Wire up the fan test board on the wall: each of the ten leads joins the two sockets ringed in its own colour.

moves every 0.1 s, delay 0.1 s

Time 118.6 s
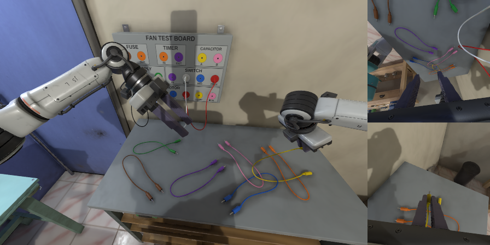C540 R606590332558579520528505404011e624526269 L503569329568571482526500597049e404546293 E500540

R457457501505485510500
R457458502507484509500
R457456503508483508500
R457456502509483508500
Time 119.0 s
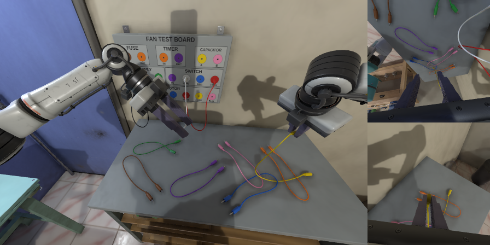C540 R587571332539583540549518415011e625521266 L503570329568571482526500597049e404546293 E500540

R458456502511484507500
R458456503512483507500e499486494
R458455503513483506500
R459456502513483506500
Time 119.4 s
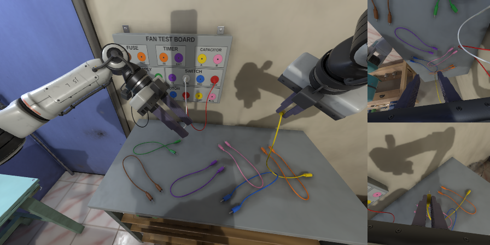C540 R568551333517578561566537434011e624515264 L503570329568571482526500597049e404546293 E500540

R460458501513483505500
R464460501512484504500
R470464501510487504500
R479469501508491503500
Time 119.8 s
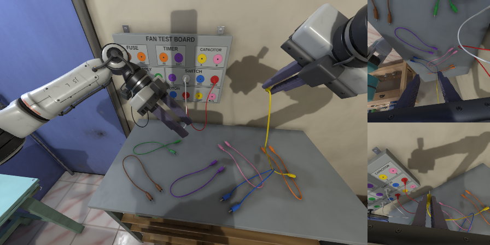C540 R551532333495565576576552460011e623512264 L503570329568571482526500597049e404546293 E500540

R486473501506493502500e498492497
R491477500503496501500
R494480500502498501500
R497481500501499501500
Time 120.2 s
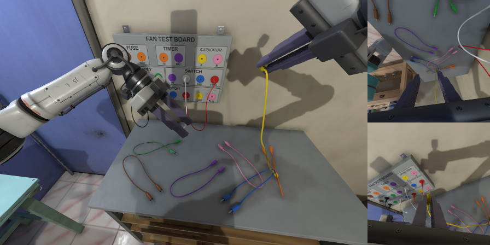C540 R545521333487559580577556471011e622509263 L503570329568571482526500597049e404546293 E500540

R499481500501499500500
R499481500
R499480500
R500475501
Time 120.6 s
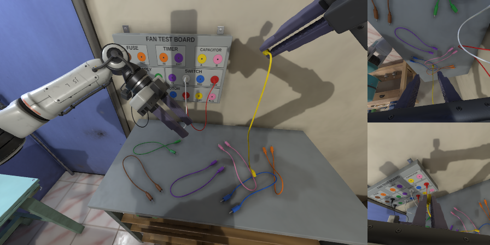C540 R545512333486558580577557472011e620505264 L503570329568571482526500597049e404546293 E500540

R500468501
R500457500
R499449500e483475500
R499449500e482475499
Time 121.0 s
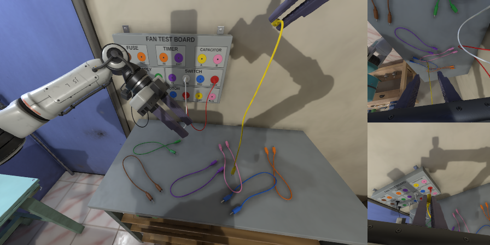C540 R545496333486559580577557472011e614497265 L503570329568571482526500597049e404546293 E500540

R500455500e483478499
R501467500
R500478500 L501501500
R500489500
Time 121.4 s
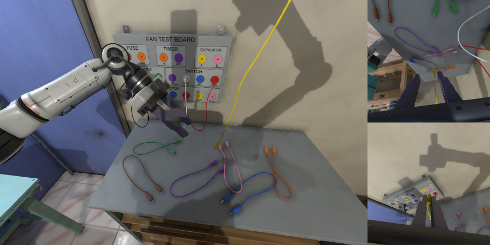C540 R545479333486559580577557472011e607489265 L503570329568571482526500597049e404546293 E500540

R500497501 L500500500
hold
R500500500
hold
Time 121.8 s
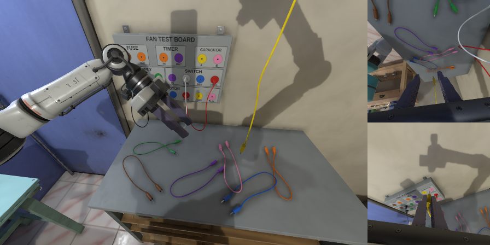C540 R545477333486558580577557472011e607489265 L503570329568571482526500597049e404546293 E500540

hold
hold
hold
hold
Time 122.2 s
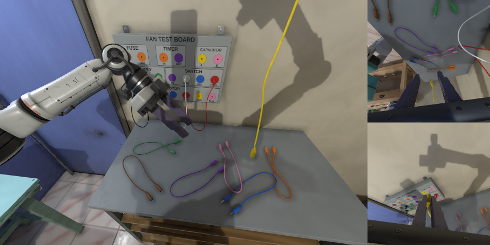C540 R545477333486558580577557472011e607489265 L503570329568571482526500597049e404546293 E500540

hold
hold
hold
hold
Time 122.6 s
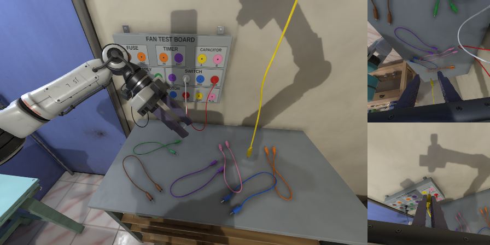C540 R545477333486558580577557472011e607489265 L503570329568571482526500597049e404546293 E500540

hold
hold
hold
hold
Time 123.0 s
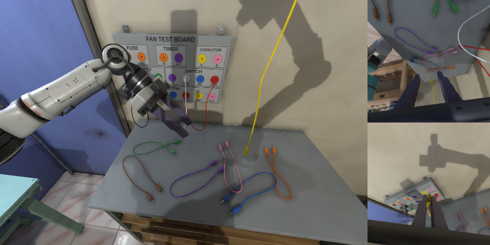C540 R545477333486558580577557472011e607489265 L503570329568571482526500597049e404546293 E500540

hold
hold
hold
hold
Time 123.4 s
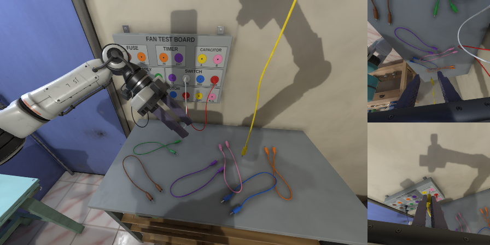C540 R545477333486558580577557472011e607489265 L503570329568571482526500597049e404546293 E500540

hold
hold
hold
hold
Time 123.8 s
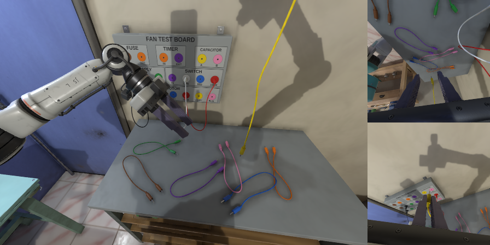C540 R545477333486558580577557472011e607489265 L503570329568571482526500597049e404546293 E500540

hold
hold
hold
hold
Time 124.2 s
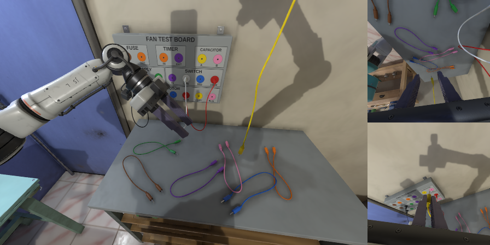C540 R545477333486558580577557472011e607489265 L503570329568571482526500597049e404546293 E500540

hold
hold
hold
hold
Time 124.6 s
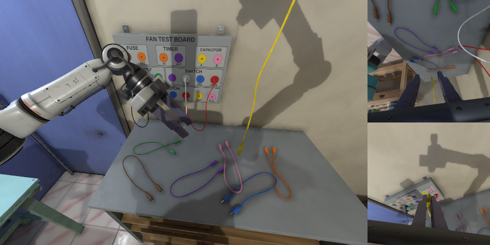C540 R545477333486558580577557472011e607489265 L503570329568571482526500597049e404546293 E500540

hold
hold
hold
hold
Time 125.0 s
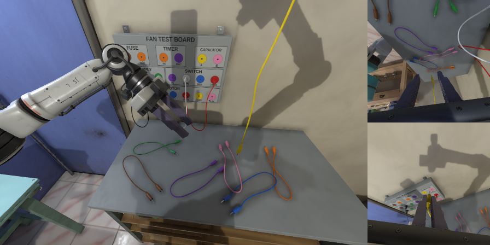C540 R545477333486558580577557472011e607489265 L503570329568571482526500597049e404546293 E500540

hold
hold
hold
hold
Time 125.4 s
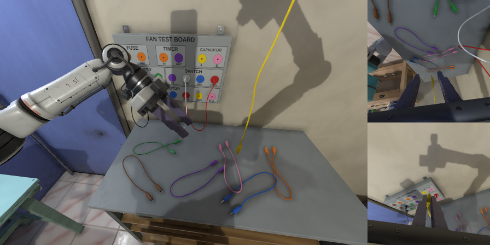C540 R545477333486558580577557472011e607489265 L503570329568571482526500597049e404546293 E500540

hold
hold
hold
L507501499
L514503497499500501500
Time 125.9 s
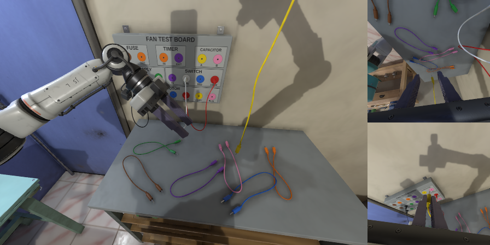C540 R545477333486558580577557472011e607489265 L503570329568571482526500597049e405546294 E500540

L523505495498500502500
L531507494498500503500
L539508492497500504500
L543510491497500504500
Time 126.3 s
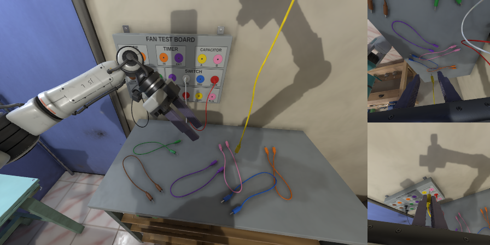C540 R545477333486558580577557472011e607489265 L515573327566573479526504597049e415545298 E500540

L540509491497500503500
L534507493497500503500
L525505495
L517504497499500501500
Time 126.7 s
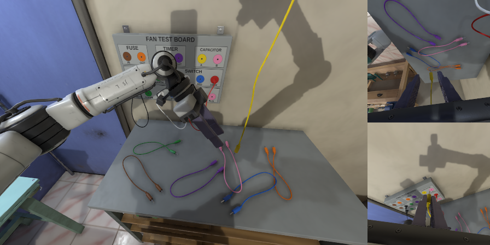C540 R545477333486558580577557472011e607489265 L532576323562575475526511596049e429544301 E500540

L508502498
hold
hold
hold
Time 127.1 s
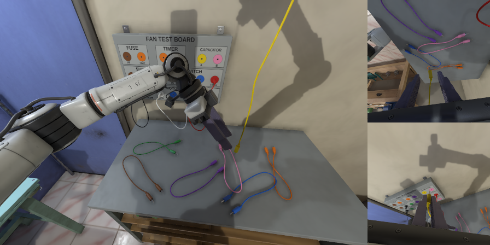C540 R545477333486558580577557472011e607489265 L535577322561575475526511596049e431544302 E500540

L504502500
L509505499
L514509497
L515511496
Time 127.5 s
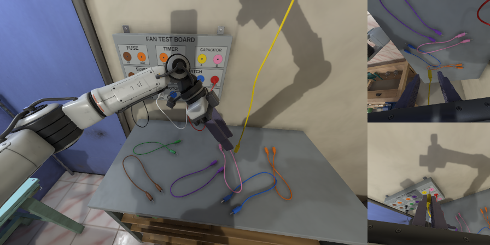C540 R545477333486558580577557472011e607489265 L537579322561575475526511596049e434545302 E500540

L512510496
L509508497
L504505499
hold
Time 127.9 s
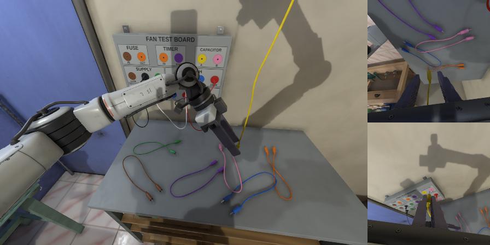C540 R545477333486558580577557472011e607489265 L542583321561575475526511596049e436547302 E500540

hold
L500500500500500500460
L500500500500500500460
L500500499500500500460
L500500499500500500460
